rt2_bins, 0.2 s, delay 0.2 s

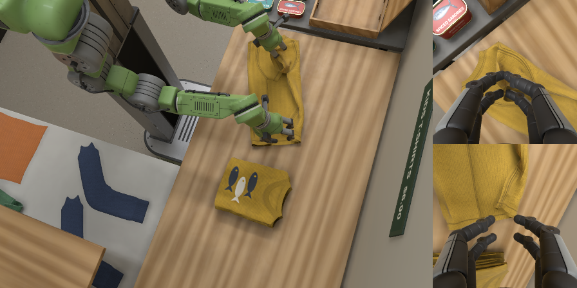R 540 -135 881, 35 13 -93, 87 32 37, 31, tips 19 -24 147, 18 23 147, -18 24 147, -18 -24 146. L 434 166 887, 20 24 -95, 77 -64 0, 0, tips 18 3 147, 18 -5 148, -18 -8 146, -18 8 145. Base. Camera 657 -511 2052, -25 23 -94, 93 33 -17

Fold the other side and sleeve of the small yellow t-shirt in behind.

0 128 128 128 128 128 128 193 128 128 128 128 128 128 128 128 128 128 128 128 121 125 120 128 128 128 255 128 128 128 128 128 128 128 128 128 128 128 128 128 128 128
